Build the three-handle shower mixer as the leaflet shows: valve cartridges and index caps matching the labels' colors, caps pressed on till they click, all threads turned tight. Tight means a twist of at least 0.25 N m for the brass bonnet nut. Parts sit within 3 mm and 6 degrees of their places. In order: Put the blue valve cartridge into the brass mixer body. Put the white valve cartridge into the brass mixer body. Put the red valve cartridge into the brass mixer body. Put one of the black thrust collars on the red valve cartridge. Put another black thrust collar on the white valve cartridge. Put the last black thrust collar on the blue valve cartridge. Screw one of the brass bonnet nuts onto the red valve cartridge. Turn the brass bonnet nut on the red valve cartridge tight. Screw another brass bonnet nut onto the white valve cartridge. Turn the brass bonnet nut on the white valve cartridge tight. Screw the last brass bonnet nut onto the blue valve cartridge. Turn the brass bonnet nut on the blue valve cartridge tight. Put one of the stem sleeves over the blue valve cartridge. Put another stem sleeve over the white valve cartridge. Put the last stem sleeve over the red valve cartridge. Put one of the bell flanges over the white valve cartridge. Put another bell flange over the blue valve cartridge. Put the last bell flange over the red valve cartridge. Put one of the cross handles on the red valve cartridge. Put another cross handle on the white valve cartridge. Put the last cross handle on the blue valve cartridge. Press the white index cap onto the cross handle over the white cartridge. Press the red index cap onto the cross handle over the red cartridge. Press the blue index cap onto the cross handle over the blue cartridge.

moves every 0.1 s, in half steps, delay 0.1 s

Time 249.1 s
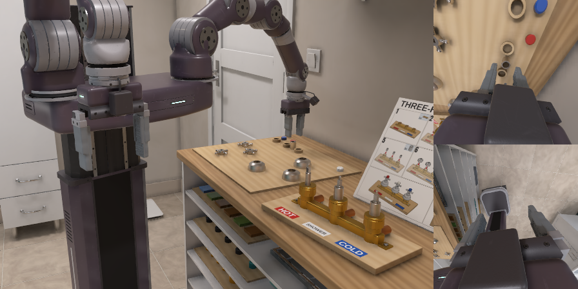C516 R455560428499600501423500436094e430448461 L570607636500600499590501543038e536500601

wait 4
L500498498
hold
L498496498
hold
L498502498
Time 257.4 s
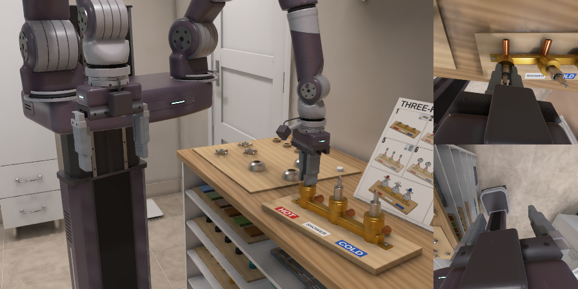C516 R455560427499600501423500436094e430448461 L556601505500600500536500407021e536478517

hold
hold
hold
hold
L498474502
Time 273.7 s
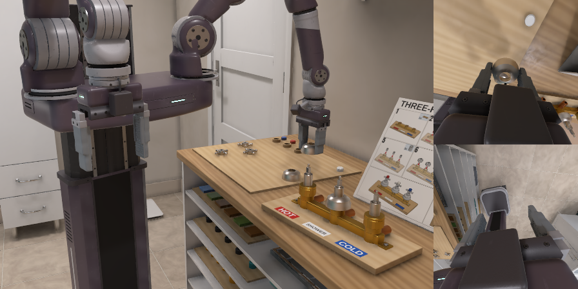C516 R455560427499600501423500436094e430448462 L572600568500600501555500417057e547478562

L509472394498496500500
L509472392498496500500
L509474392500496500500
L509472394498494500500
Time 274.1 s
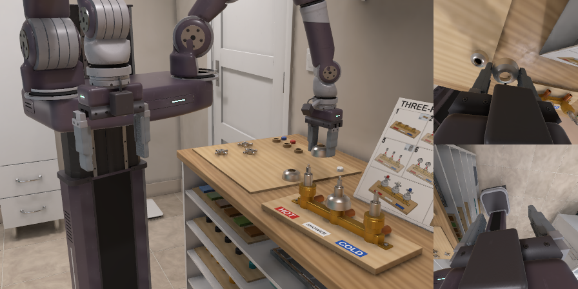C516 R455560427499600500423500436094e430448462 L574595545500600501558500418057e546474546

L511472395498494500500
L511472395498496500500
L509474394498496500500
L511474393498496500500
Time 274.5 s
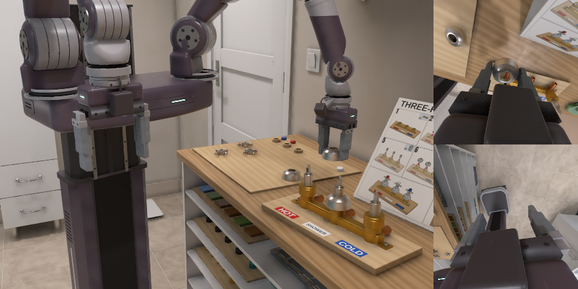C516 R455560427499600501423500436094e430448462 L576590523500600501561501420057e543472531

L511474393498496500500
L511476393498496500500
L509482392498496498500
L511488391498496498500
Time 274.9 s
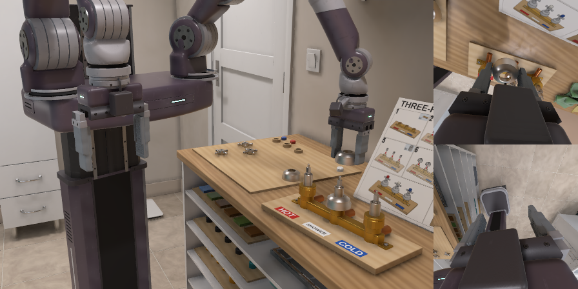C516 R455560427499600501423500436094e429448462 L579585500499600501563501422057e541473519

L511492393498496500500
L510494399498496500500
L509498406498496498500
L508500420498496498500
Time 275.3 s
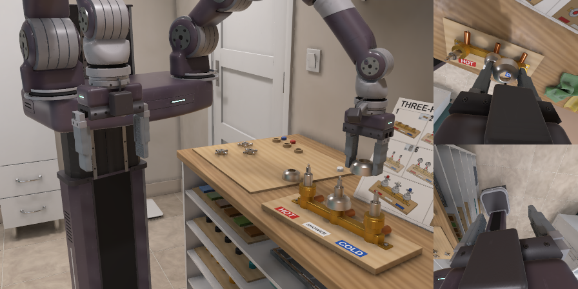C516 R455560427499600501423500436094e429448462 L581584478499600501565501424057e540479507

L506500436
L505498454
L501498470
L499496486498498500500
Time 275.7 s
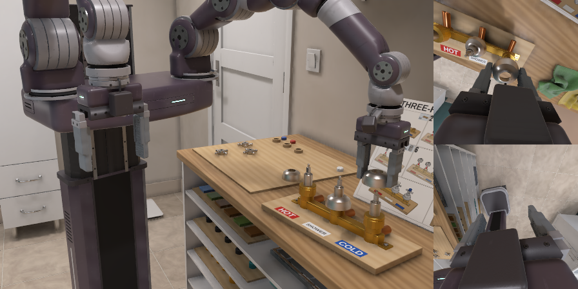C516 R455560427499600501423500436094e429448462 L582585463500600501567501425057e540487500

hold
hold
hold
L498506500
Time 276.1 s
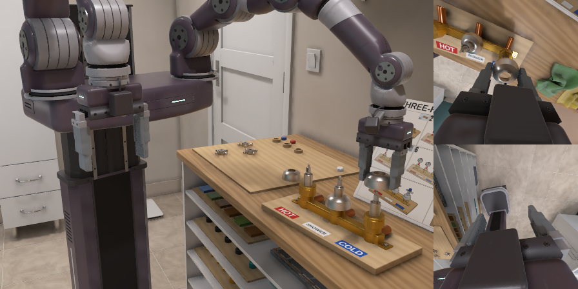C516 R455560427499600501423500436094e429448462 L583584461500600500567500426057e539488499

L498516500
L496526502
L496530502
L498526502
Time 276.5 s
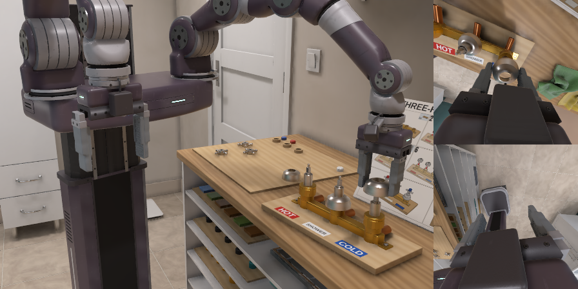C516 R455560427499600501423500436094e429448462 L582589461500600500567500426057e540490499

L500520502
L498516502
L498518502
L498528502
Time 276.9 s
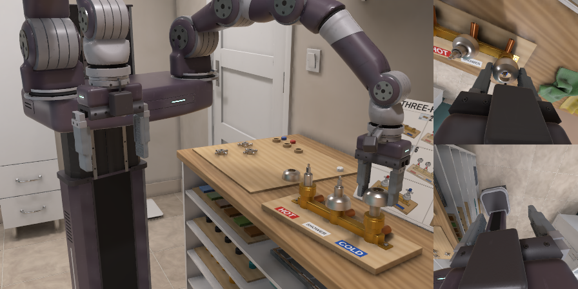C516 R455560427499600501423500436094e429448462 L582594461500600500567500426057e541494498

L498538502
L498540500
L498536500
L498526502
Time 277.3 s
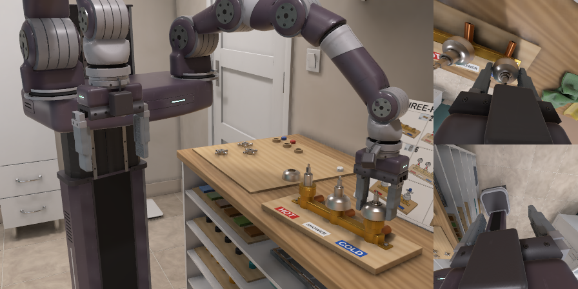C516 R455560427499600501423500436094e429448462 L582603461500600500567500426057e542501497

L498516502
L498506502
L498500502
hold
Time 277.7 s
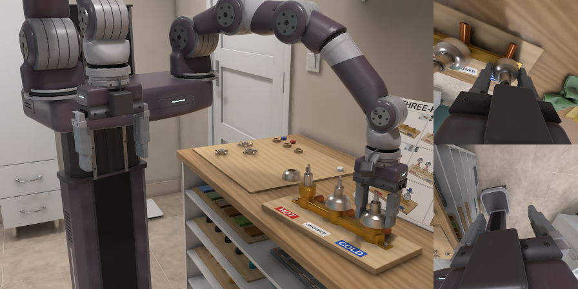C516 R455560427499600501423500436094e429448462 L582606461500600500567500426057e542504497

hold
L498500502502500500516
hold
hold
hold
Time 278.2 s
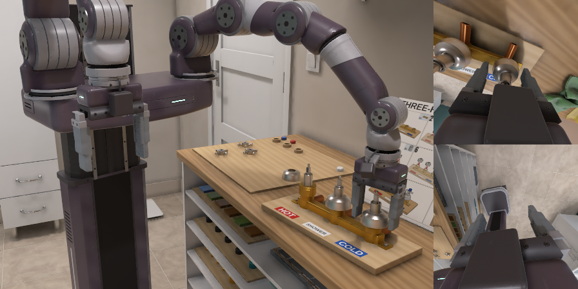C516 R455560427499600501423500436094e429448462 L582606461500600501567501426073e542505497

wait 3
L498472502
L498444502
L498416500
L497404506
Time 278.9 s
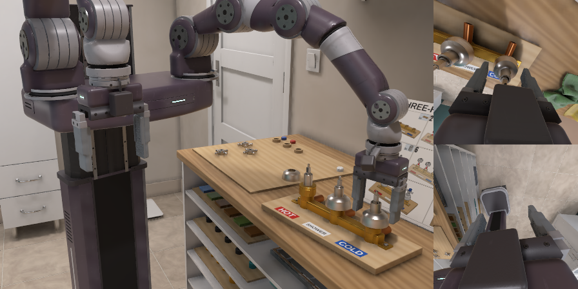C516 R455560427499600501423500436094e429448462 L582601461500600500567500426073e542500497

L491412531500502500500
L482432560500504500500
L475462584500504502500
L472488600500504502500
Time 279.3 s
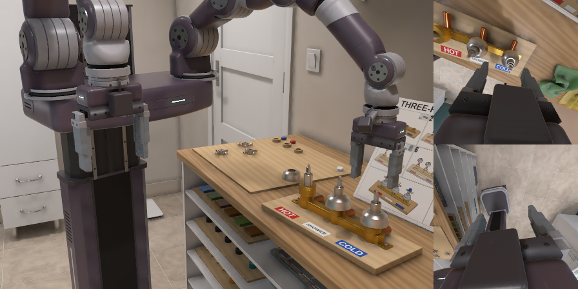C516 R455560427499600501423500436094e429448462 L581584467501600500566499425073e539483502

L469504605502504502500
L469512605502506500500
L470520603502506500500
L470526601502504502500
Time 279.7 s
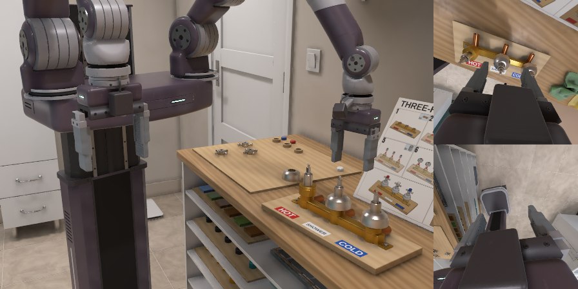C516 R455560427499600501423500436094e429448462 L575584489501600499563499422073e537473513

L470530603502504502500
L470532601502506500500
L470532601500506500500
L470530599500504500500
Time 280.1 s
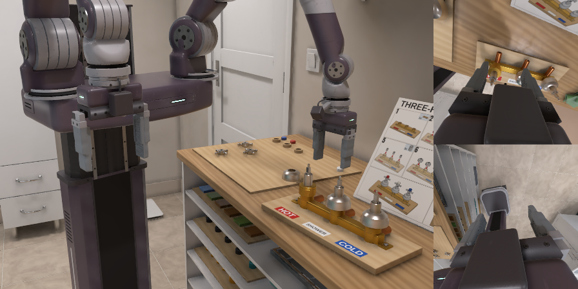C516 R455560427499600501423500436094e429448462 L569590510500600500560500420073e539471523

L470532601502504500500
L470532601502506500500
L470532599
L472530598502504500500
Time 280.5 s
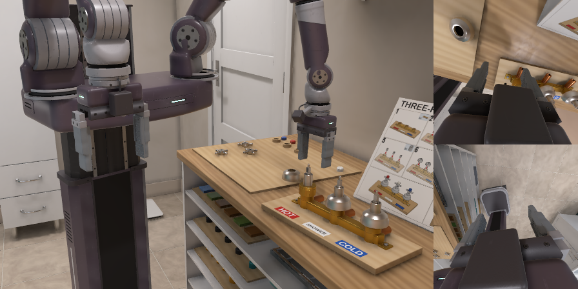C516 R455560427499600501423500436094e429448462 L564596528500600499558499418073e543474536

L472530594502506500500
L473528586
L477522572500502500500
L482516559500504500500e495514550
